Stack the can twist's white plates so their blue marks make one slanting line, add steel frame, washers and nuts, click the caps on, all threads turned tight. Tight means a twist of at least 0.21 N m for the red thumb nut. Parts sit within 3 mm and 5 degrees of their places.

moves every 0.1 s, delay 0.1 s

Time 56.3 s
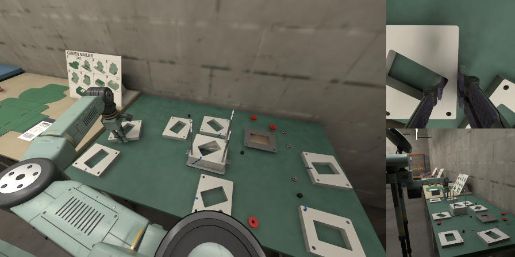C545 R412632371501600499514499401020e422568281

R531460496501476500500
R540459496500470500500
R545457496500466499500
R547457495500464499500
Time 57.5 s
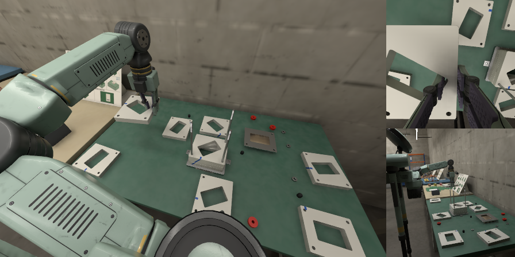C545 R463581365500600501600500493020e430540283

R551472495500465500500e515491521
R553478494500465500500e518490522
R556483494500464500500e520490523
R557489494500465500500e521494526
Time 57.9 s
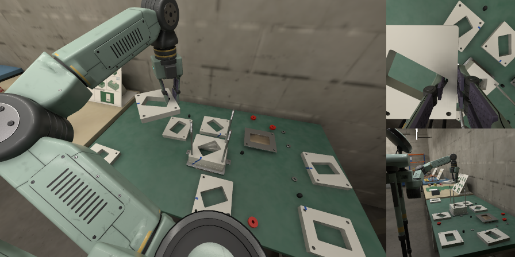C545 R485569363500600501589500545020e436536292

R561493494500464500500e525488524
R561498493500465500500e528481519
R557500493500467500500e527489522
R546503495500473499500e522497521
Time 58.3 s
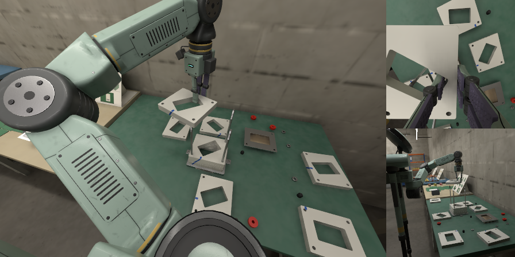C545 R509566360499600501555500583020e446531301

R532506497499481499500e515504518
R516506498499490500500e507508513
R506505499e501510509
Re499507504
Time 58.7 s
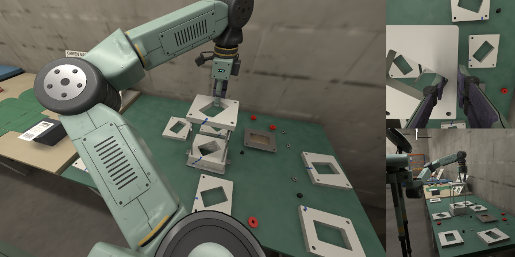C545 R524568358499600500528500596020e453531308

hold
hold
hold
R499500500
R499500500499500500500
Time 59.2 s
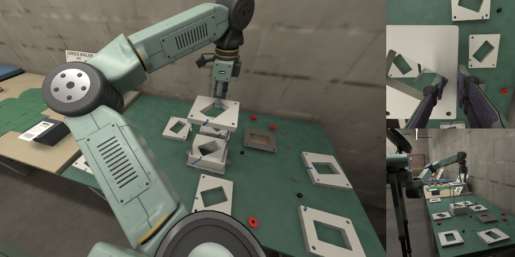C545 R524568358499600500528500596020e453533310

R499502500
R499504500499500500500
R499506500
R499506500499500500500
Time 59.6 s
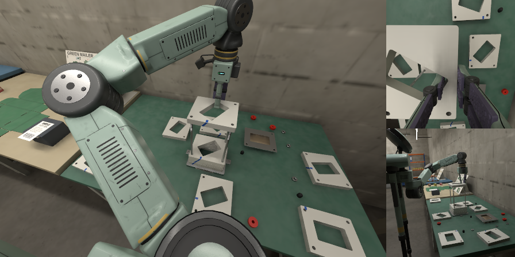C545 R524570358499600500528500596020e452534310

R500504500
R500502500
hold
R500500500
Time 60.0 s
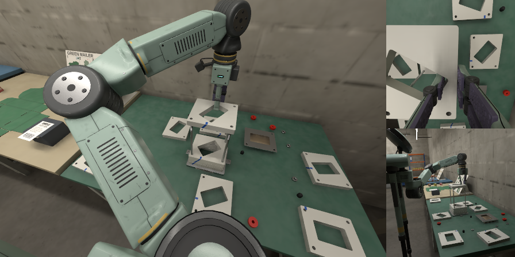C545 R524572358500600499528501596020e452535310

hold
hold
R500503500
R500509500
R500520500
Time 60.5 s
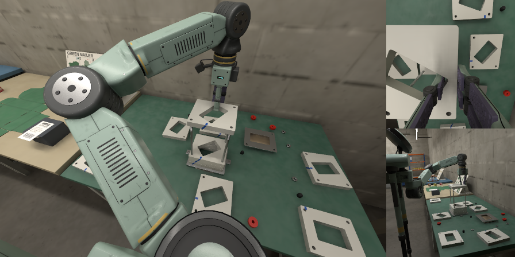C545 R524573359500600499528501596020e452535310

R500529500
R500538500
R499544500
R500547500
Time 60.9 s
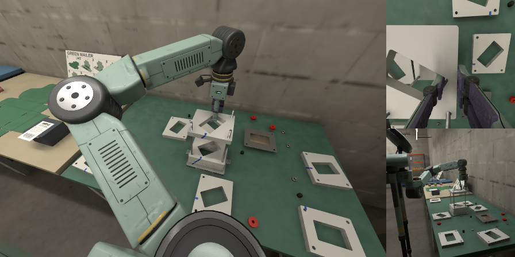C545 R524587359499600499528501596020e449540311

R500547500e493523505
R500545500e493524505
R500542500
R500532500
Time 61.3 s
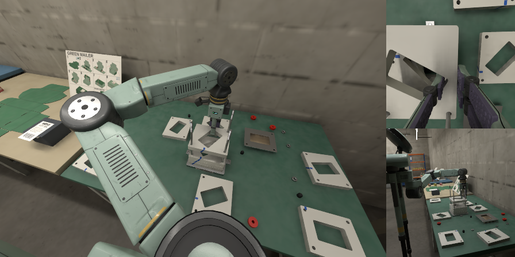C545 R524607358500600499528501596020e446549313

R500524500
R500514500
R499507500
hold
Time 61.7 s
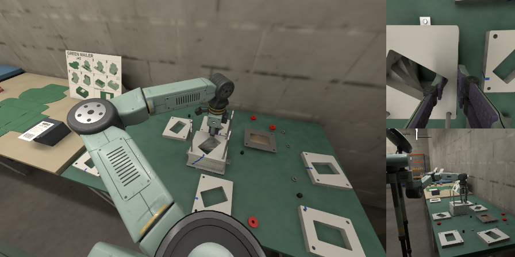C545 R524617358500600499528501596020e446554314

R500501500500500500510
R500501500500500500508
hold
hold
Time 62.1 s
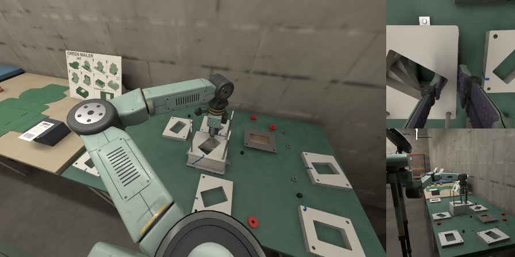C545 R524617359500600500528500596028e445555314

hold
hold
R500495499
R500488499
R500477500
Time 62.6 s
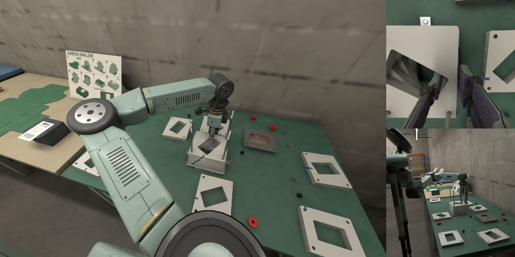C545 R524615358500600499528501596028e446554314

R498469500
R492469500
R482476499500500500504
R465490499e480502479
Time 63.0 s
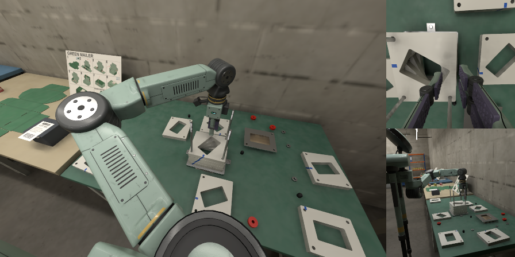C545 R521604359500600500528500596028e445549312

R450502498e471510471
R441509498499501500500e469513466
R439511498e470513463
R440511498500501501500e475513465
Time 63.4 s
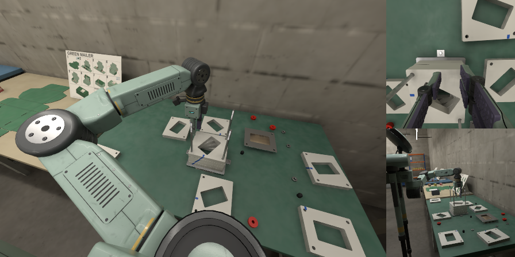C545 R500604358500600499529501596032e435551300

R439512498500501501500
R438512498
R439511498500501500500
R438511498
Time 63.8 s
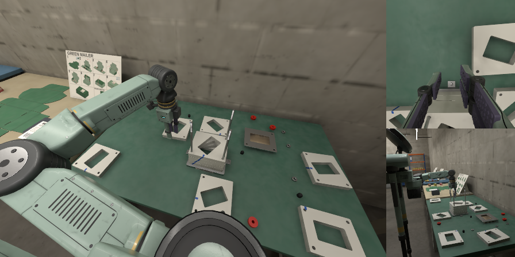C545 R474609357500600499530501595032e425557285

R441511498500501501500
R440511498
R440511498500501501500
R438511498e494512482
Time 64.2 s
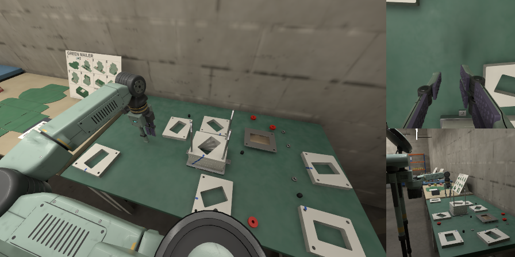C545 R448614356500600499532501595032e420561273

R440511498501501501500
R439512498
R438511498500501501500
R439511498
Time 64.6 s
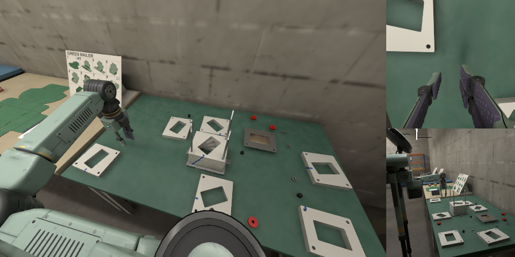C545 R423619355500600500533500594032e418566266

R442512499500501501500
R449514499501501501500
R457515499
R475514500
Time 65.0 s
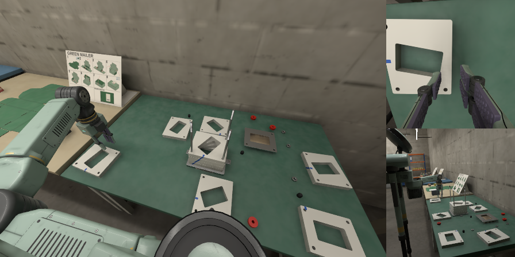C545 R399624354500600500534500594032e418569266

R491512501
R499507502
R501502501
hold
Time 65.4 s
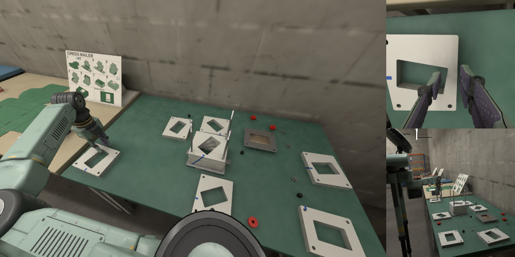C545 R395628354500600500534500594032e418571267

R500500500500500500500
hold
hold
R501503501
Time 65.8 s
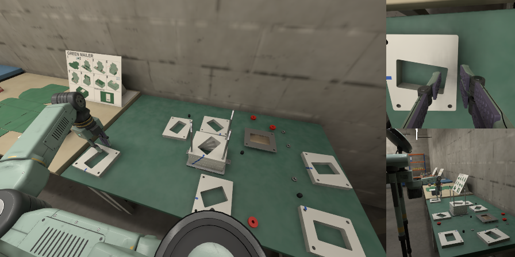C545 R395628354500600500534500594032e418571267

R501506501
R501512500
R501516500500501500500
R501514500
